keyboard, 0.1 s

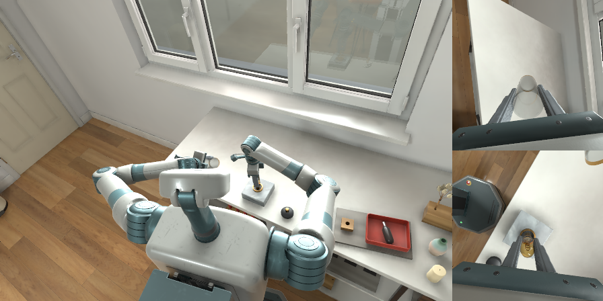R -45 1158 846, 0 100 0, 14 0 99, 31. L -281 1126 967, 20 74 64, 37 -66 65, 58. Camera 1260, -12 73 68, 99 17 0

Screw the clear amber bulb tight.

R> x8 L> x8
